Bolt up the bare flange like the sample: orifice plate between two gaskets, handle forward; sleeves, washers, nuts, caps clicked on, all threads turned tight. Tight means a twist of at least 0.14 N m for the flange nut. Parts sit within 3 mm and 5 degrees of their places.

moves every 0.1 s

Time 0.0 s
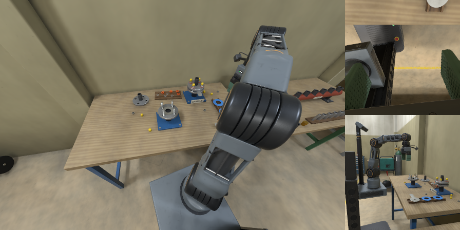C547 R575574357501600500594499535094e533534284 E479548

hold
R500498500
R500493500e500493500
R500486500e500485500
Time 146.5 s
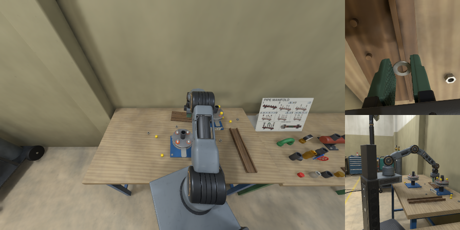C547 R534676413500600500494500400023e531581345 E479548

R490450474500488500500
R487454464500487500500
R484461456500487500500
R483466451499487500500
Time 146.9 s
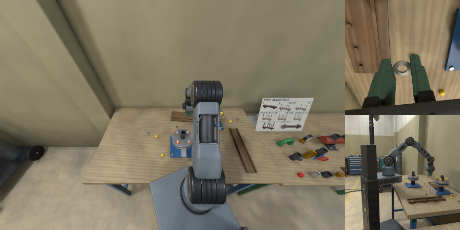C547 R529659400500600501510501400023e528560331 E479548

R481470449499487500500
R481472448499487500500
R480474447499487500500
R481474447499487500500
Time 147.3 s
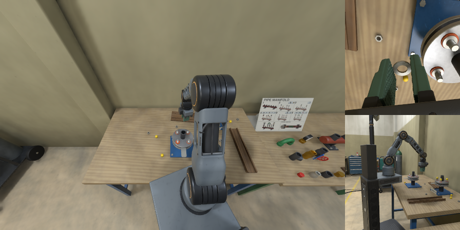C547 R521647379500600501528501404023e524544313 E479548

R480475446499487500500
R480478446499487500500
R480486444499487500500
R480498446499487500500
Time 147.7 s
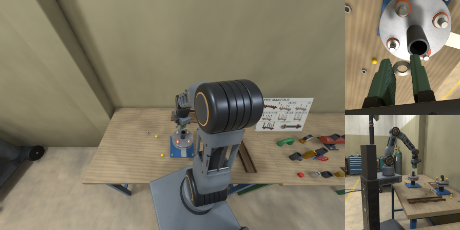C547 R512638356500600501546501411023e523536291 E479548

R484517456499488501500
R489531470499489501500
R494532485499492500500
R498523494500495500500
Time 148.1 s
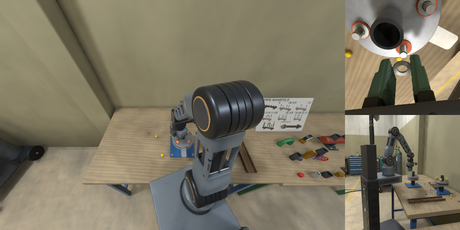C547 R507648342500600500559500419023e522535288 E479548

R500513498
R500507500500499500500
hold
R500501500
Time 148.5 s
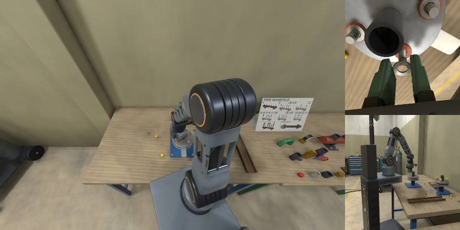C547 R507652342500600500561500421023e521536292 E479548

hold
hold
R500503500
R500506500
R500507500
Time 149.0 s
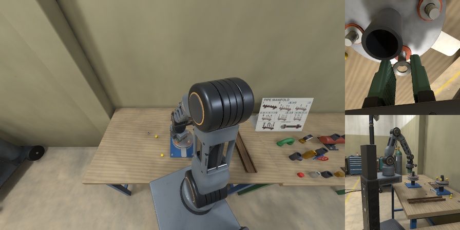C547 R507654342500600500561500421023e521536293 E479548

R500505500
R500503500
hold
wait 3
R500501500
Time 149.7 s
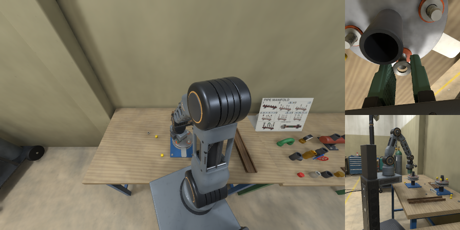C547 R507655342500600500561500421023e521537294 E479548

R500502500
R500503500
R500503500
R500503500
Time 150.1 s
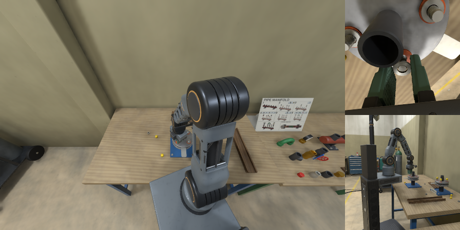C547 R507656342500600500561500421023e520537296 E479548

R500504500
R500505500
R500506500
R500506500
